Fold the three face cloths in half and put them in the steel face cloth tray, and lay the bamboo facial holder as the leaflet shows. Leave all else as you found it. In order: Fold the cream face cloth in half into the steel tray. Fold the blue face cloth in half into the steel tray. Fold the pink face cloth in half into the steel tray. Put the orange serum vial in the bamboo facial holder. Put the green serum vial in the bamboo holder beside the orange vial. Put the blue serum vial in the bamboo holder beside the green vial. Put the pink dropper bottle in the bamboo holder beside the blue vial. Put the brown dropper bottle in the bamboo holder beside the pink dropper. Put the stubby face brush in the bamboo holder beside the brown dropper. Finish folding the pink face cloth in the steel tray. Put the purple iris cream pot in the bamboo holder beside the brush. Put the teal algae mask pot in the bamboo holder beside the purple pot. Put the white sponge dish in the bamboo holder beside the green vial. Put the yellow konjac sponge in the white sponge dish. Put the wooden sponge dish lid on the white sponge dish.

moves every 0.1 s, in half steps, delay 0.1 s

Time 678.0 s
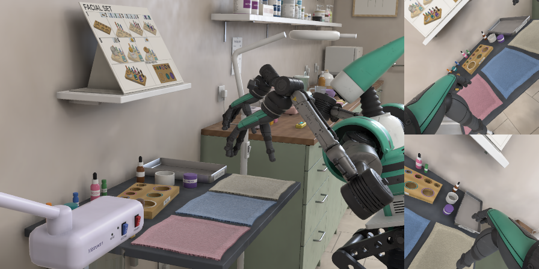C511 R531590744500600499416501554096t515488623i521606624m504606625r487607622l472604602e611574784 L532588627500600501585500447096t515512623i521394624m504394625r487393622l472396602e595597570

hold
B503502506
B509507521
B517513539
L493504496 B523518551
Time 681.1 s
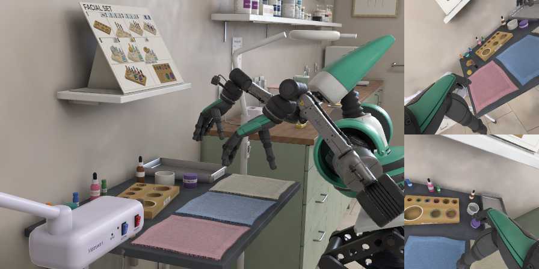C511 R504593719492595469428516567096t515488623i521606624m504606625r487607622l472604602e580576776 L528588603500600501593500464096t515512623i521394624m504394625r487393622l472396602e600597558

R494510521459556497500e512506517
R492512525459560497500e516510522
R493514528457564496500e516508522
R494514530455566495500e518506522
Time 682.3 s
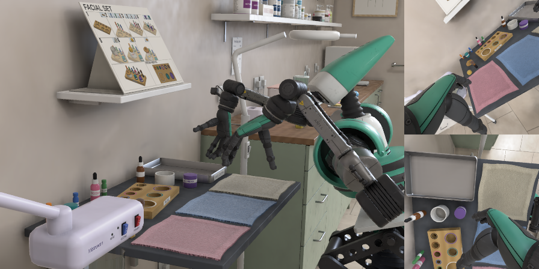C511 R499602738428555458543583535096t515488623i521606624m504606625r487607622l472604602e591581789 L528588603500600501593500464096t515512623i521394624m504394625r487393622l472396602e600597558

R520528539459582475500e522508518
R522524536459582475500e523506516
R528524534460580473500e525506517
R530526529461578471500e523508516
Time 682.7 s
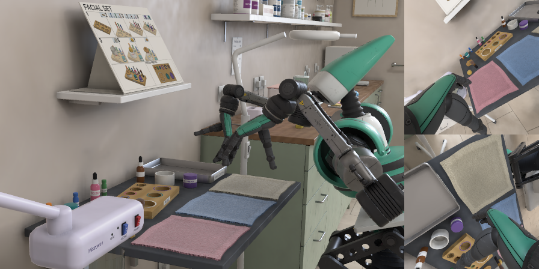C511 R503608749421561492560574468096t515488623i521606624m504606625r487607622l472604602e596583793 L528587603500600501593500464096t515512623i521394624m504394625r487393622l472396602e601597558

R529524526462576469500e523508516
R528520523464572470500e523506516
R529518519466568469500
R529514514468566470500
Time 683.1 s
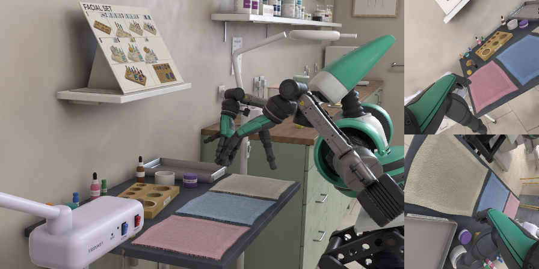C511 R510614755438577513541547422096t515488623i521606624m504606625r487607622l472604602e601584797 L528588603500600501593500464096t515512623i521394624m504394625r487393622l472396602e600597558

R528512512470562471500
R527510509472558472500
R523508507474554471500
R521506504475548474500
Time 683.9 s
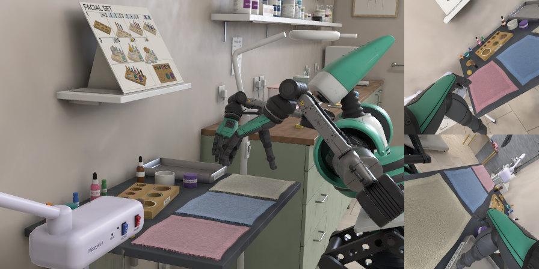C511 R522619759487599509476506403096t515488623i521606624m504606625r487607622l472604602e609587801 L528588603500600501593500464096t515512623i521394624m504394625r487393622l472396602e600597558

R508500502488522487500
R506500501490516488500
R504500500493512492500
R503500499
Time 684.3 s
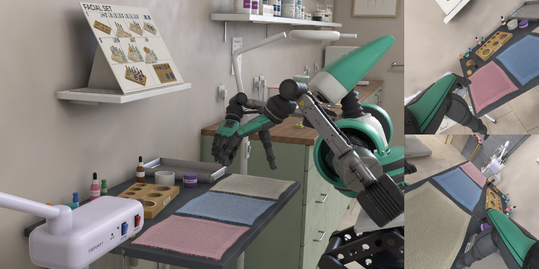C511 R524619759497600502462501408096t515488623i521606624m504606625r487607622l472604602e611587802 L528588603500600501593500464096t515512623i521394624m504394625r487393622l472396602e600597558

R503498499498502499500
hold
hold
R500500500
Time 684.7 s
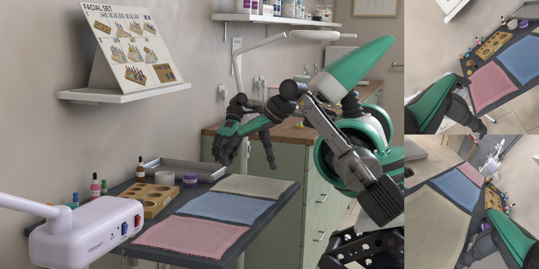C511 R524619759500600500458500409096t515488623i521606624m504606625r487607622l472604602e611587802 L528588603500600501593500464096t515512623i521394624m504394625r487393622l472396602e600597558

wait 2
L500500504502502501500
L498502508504504502500
L496504512506508501500
Re498500499 L494506517508510502500e492514503
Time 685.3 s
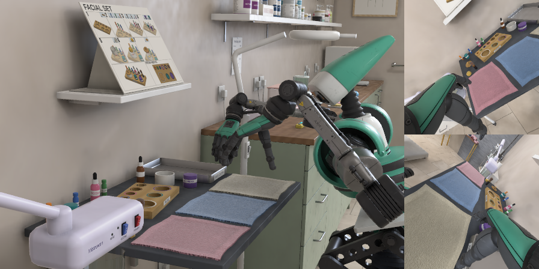C511 R524619758500600500458500409096t515488623i521606624m504606625r487607622l472604602e611587802 L528588604500600502592501462096t515512623i521394624m504394625r487393622l472396602e600598559

L494506521510512503500e487522503
L493506528512514504500e487520504
L492506534513518505500e487520504
L492504538517520506500e486522506
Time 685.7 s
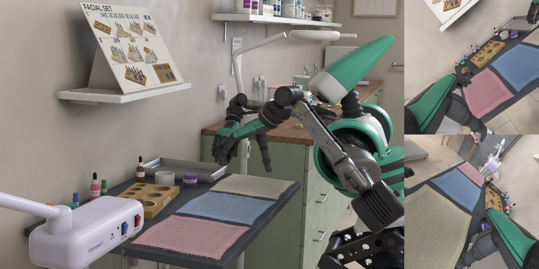C511 R524619759500600500458500409096t515488623i521606624m504606625r487607622l472604602e611587802 L526589610498599510588506453096t515512623i521394624m504394625r487393622l472396602e598601559

L493508544520522505500e483532507
L491500549521524508500e478530509
L493498555521526508500e475528510
L494494560522528509500e472528511
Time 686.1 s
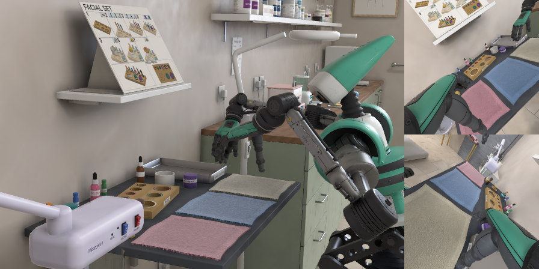C511 R524619758500600500458500409096t515488623i521606624m504606625r487607622l472604602e611587802 L525590620496597524578518441096t515512623i521394624m504394625r487393622l472396602e594607560

L498492566524528510500e469530513
L500488572526530511500e465532516
L502482575528532512500e462530517
L507476575529534514500e461528519
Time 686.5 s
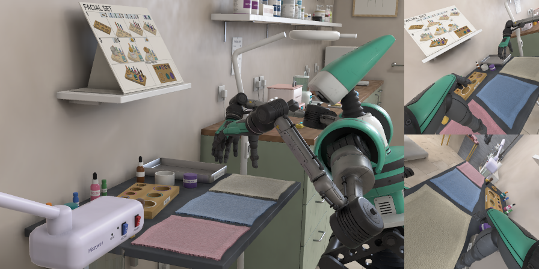C511 R524619758500600500458500409096t515488623i521606624m504606625r487607622l472604602e611587802 L524588635497591542562535430096t515512623i521394624m504394625r487393622l472396602e587613563

L512472578529534514500e456524520
L517466581529534513500e452520523
L523462583529534513500e449516526
L528458582529534513500e448514527
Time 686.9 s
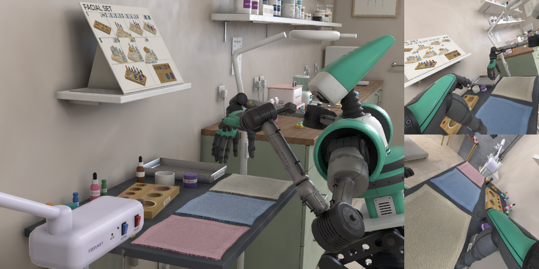C511 R524619758500600500458500409096t515488623i521606624m504606625r487607622l472604602e611587802 L527582650500582558542552426096t515512623i521394624m504394625r487393622l472396602e578617567

L534458580529534513500e448510527
L537458577528532512500e450508528
L539460574524530510500e448502532
L539466569521530508500e446500535
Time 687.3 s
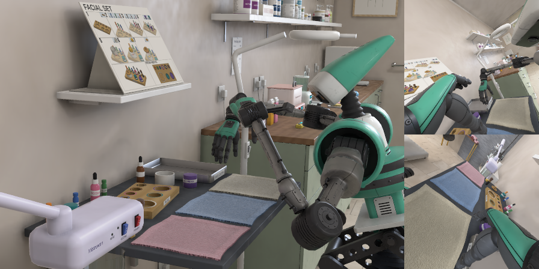C511 R524619758500600500458500409096t515488623i521606624m504606625r487607622l472604602e611587802 L534573668510569572518569430096t515512623i521394624m504394625r487393622l472396602e567618573

L536476566514528503500e445500537
L532488565508524502500e446498540
L528498564502522501500e447494543
L530506565495520502500e447490547
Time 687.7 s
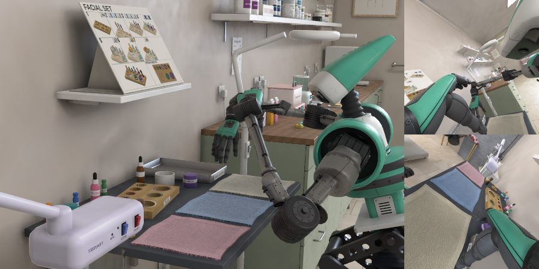C511 R524619758500600500458500409096t515488623i521606624m504606625r487607622l472604602e611587802 L543567684524562574500577436096t515512623i521394624m504394625r487393622l472396602e555617580

L532514565488520501500
L533520564485518503500
L534526562481518506500e451472547
L536530561478516509500e455464544
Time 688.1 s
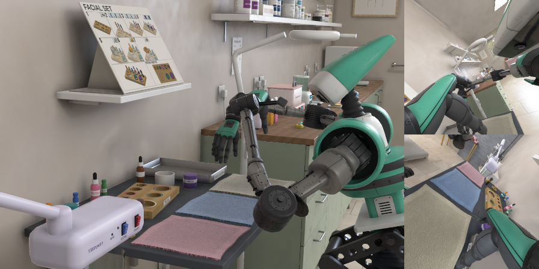C511 R524619758500600500458500409096t515488623i521606624m504606625r487607622l472604602e611587802 L550571698533569564489570430096t515512623i521394624m504394625r487393622l472396602e544614591

L535534558477514511500e458458544
L535538554476512512500e463454542
L532542548475510514500e468452540
L528544541474508516500e473450536
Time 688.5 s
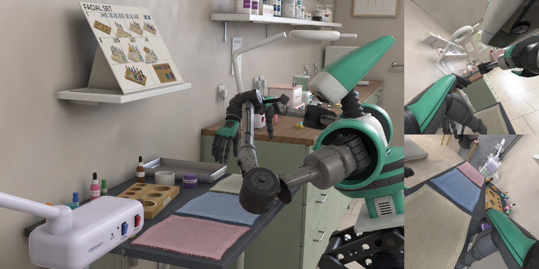C511 R524619759500600500458500409096t515488623i521606624m504606625r487607622l472604602e611587802 L558579709533582547475555420096t515512623i521394624m504394625r487393622l472396602e534605600

L525546535474506516500e478448534
L519546530473504518500e482448531
L512544524475502519500e486448529
L508544520478502518500e489450526
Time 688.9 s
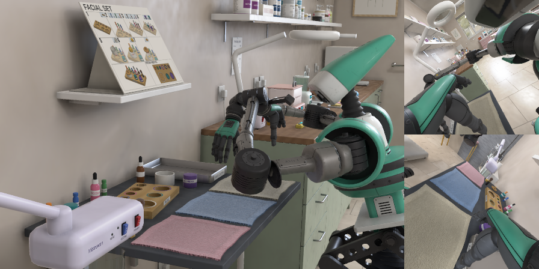C511 R524619759500600500458500409096t515488623i521606624m504606625r487607622l472604602e611587802 L562588715525592530467538413096t515512623i521394624m504394625r487393622l472396602e529594608

L503544515480500517500e493456519
L499540511480498517500e495456518
L495536506481498515500e498458517
L494530504484498514500e500462513
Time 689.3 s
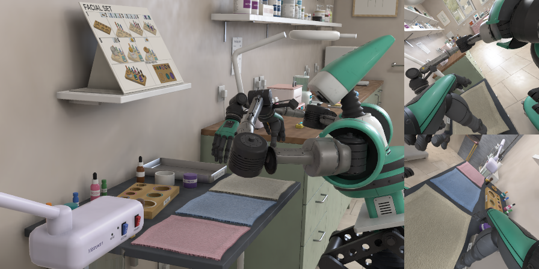C511 R524619759500600500458500409096t515488623i521606624m504606625r487607622l472604602e611587802 L562598718513598515463519409096t515512623i521394624m504394625r487393622l472396602e528584613

L492526503487498513500e501466512
L491522500489498512500e501474507
L492518498491498509500e502480510
L494512499492498507500e501484507
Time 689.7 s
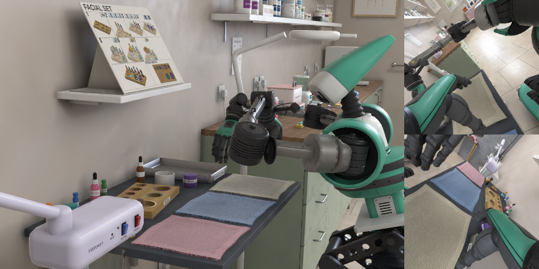C511 R524619759500600500458500409096t515488623i521606624m504606625r487607622l472604602e611587802 L560605718503600503463504407096t515512623i521394624m504394625r487393622l472396602e528577615

L496508500e501490503
L498504499498500504500e501494503
Le501496498
L501498498500500500500
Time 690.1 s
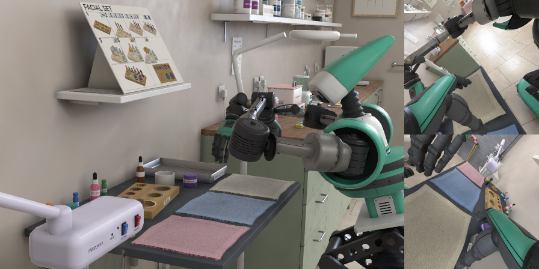C511 R524619758500600500458500409096t515488623i521606624m504606625r487607622l472604602e611587802 L559607718500600500464500407096t515512623i521394624m504394625r487393622l472396602e528575616

hold
hold
R500502500t500504501i500497501m500496500r500496500l500497502 L503506508t500497501i500503501m500504500r500504500l500503502
R500506500t500509501i500491501m500491500r500491500l500493504 L507512517t500491501i500509501m500509500r500510500l500507504
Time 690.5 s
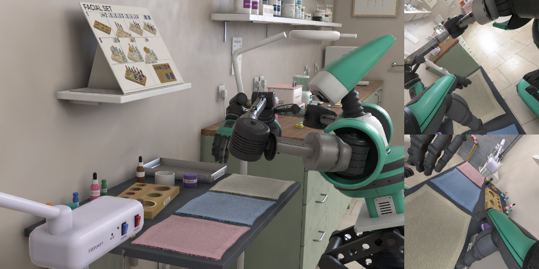C511 R524619758500600500458500409096t515488623i521606624m504606625r487607622l472604602e611587802 L559607718500600500464500407096t515512623i521394624m504394625r487393622l472396602e528575616

R500508500t500511501i500489501m500488500r500488500l500491504 L511516522t500488501i500511501m500512500r500512500l500509504
R502508501t500513500i500488500m500488500r500488500l501491504 L511516523500502500500t500488500i500512500m500512500r500512500l501509504
R502510501502498501500t500512500i500489500m500488500r500488500l501492503 L511520526t500489500i500511500m500512500r500512500l501508503
R500510500t500512500i500489500m500488500r500488500l500491502 L512522529t500488500i500511500m500512500r500512500l500509502
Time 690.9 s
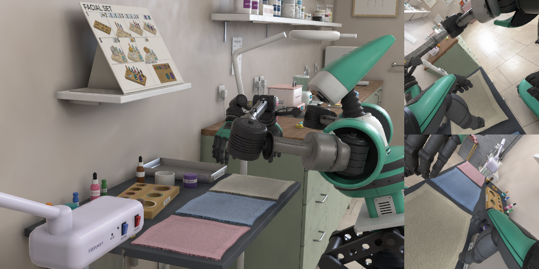C511 R524621759500600500458500409074t515503624i521591626m504592625r488592622l472594607e611588802 L561610722500600500463500407074t515498624i521409626m504408625r488408622l472406607e527575620

R500510500t500506500i500490500m500490500r500490500l500492501 L515524532t500497500i500499500m500501500r500505500l500506501
R501512498500498500500t500505500i500496500m500495500r500495500l500494500 L515524532502502501500t500490500i500503500m500501500r500504500l500505500
R503512499t500499500i500501500m500500499r500497500l500496500 L514524534t500499500m500503500
R500512500t500507500i500497500m500499500r500499500 L514524534500502500500t500496500m500505500r500504500l500504500e499502538
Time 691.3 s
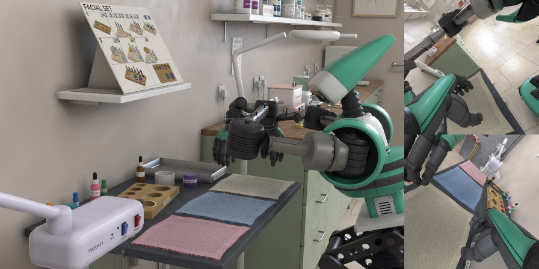C511 R524624759500600500459500409054t515512624i521581626m504581625r488581622l473583609e611588802 L564616729500600500462500407058t515488625i521415626m504414625r488417622l473415609e526577628

R500514500500498500500t500501500i500498500m500498500 L515526532500502500500i500504500m500505500l500502500e500502536
R500516500t500504500i500497500m500499501 L513528531t500492500i500504500m500501500e500506531
R501516498t500499500i500500499m500499500 L511532526t501481497i500510499m500504499e500512527
R501520498i500500499 L509536518t500498500i500502500m500502500e500512518
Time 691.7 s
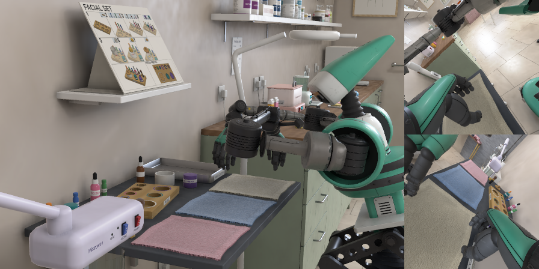C511 R524626759500600500460500408050t515514624i521579626m504580625r488580622l472582609e611590802 L566621735500600500461500408051t515485625i521420626m504419625r488420622l473418609e526578635

R502522501i500501500 L506538510t500507500i500498500m500501500
R500522500 L504536506t499511501i500496500
R500522500 L503536504
R500520500t500501500i500499500 L503532504
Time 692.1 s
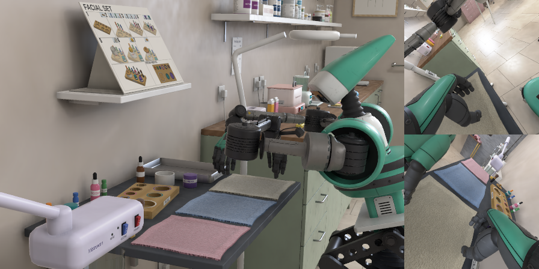C511 R524631759500600500460500408051t515514624i521580625m504580625r488580622l472582609e612591802 L568629738500600500461500408048t515484624i521421625m504421625r488420622l473418609e526581638

R502518501 L501528503
R501514498 L501522503
R501508498 L501512503
hold
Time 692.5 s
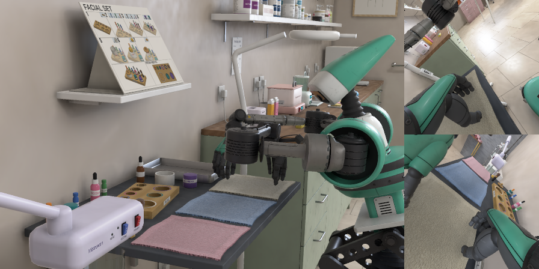C511 R524635759500600500460500408050t515514624i521579625m504580625r488580622l472582609e612593802 L568635739500600500461500408050t515485624i521421625m504421625r488420622l473418609e526584639

hold
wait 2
R498502499 L502504501
R498506499 L504508502500502500500
R496510498 L504510500
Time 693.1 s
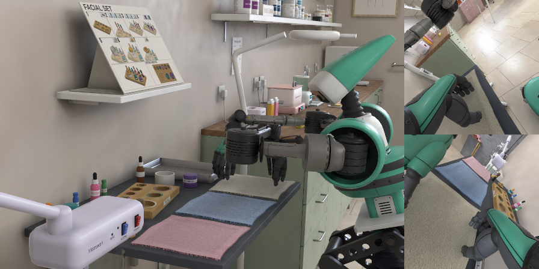C511 R524636759500600500460500408050t515514624i521579625m504580625r488580622l472582609e612593802 L568636739500600500461500408050t515485624i521421625m504421625r488420622l473418609e526584640

R496510500500498500500 L504510500
R496510500 L506510501
R496508498 L505508503
L504504502
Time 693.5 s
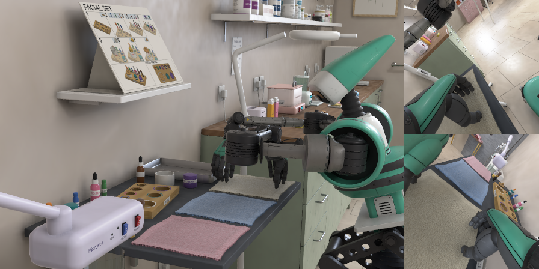C511 R523638758500600500461500408050t515514624i521579625m504580625r488580622l472582609e611594801 L569638739500600500460500408050t515485624i521421625m504421625r488420622l473418609e526585640

hold
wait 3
R500502500 L500500500
R500504500 L500504500
R500506500 L500506500
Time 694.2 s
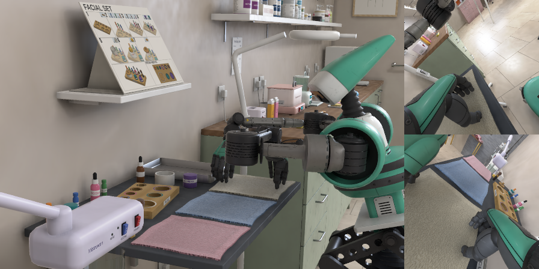C511 R523639758500600500461500408050t515514624i521579625m504580625r488580622l472582609e611594801 L569639740500600500460500408050t515485624i521421625m504421625r488420622l473418609e526586641

R502506501 L500506500
R502506501 L501506498
R500504500 L501508498
R500506500 L500508500
